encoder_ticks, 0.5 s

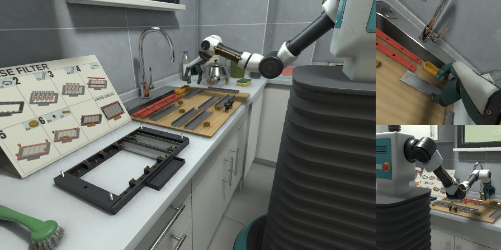R joints 39 11 73 9 -73 0, 634 -327 85, 0 0 -100, 100 -7 0, 41, tips 15 19 124, 23 75 125, 6 75 125, -10 40 66, -21 39 60. Torso joints 356. Base. Camera 181 721 359, 39 -82 -43, -91 -42 -2
2489,2177,2874,2151,1219,2052,41,15,19,124,23,75,125,6,75,125,-10,40,66,-21,39,60,356,0,0,2048

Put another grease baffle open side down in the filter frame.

2476,2174,2797,2158,1309,2035,44,15,18,124,23,75,125,6,76,125,-10,40,66,-22,39,59,356,0,0,2048
